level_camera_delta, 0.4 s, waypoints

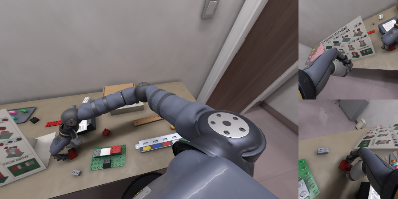R -380 530 152, 0 100 0, -78 0 -62, 26, tips 15 24 124, 24 66 125, 7 65 125, -10 40 60, -21 40 55. L -499 283 -64, 0 100 0, 67 0 -74, 0, tips 15 -41 124, 23 -50 125, 6 -49 125, -10 -41 60, -22 -40 55. Base. Head -42 46. Camera 549, 0 72 70, 100 0 0

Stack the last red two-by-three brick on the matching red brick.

R501476500500500500485t502519495i499491497m499489496r500501497l500501498 L500500500t500497499i500502499m500501499r500500499l501500499 B500500500
